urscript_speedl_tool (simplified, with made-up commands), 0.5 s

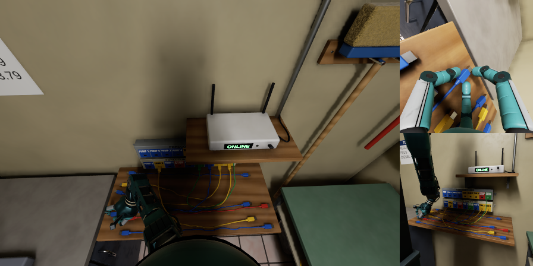R -390 820 267, -73 68 0, -39 -42 82, 27, tips 0 -21 152, 19 11 153, -20 11 152. Base. Camera 1733, 0 73 68, 100 0 0

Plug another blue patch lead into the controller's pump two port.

speedl(in_tool([-0.004, -0.003, 0.003, 0.00, 0.00, 0.00]), a=5)
rq_move(233)
set_thumb([0.000, 0.007, 0.001])
set_index([-0.013, -0.008, 0.000])
set_middle([0.005, -0.003, 0.000])
set_base([0.000, 0.000, 0.000])
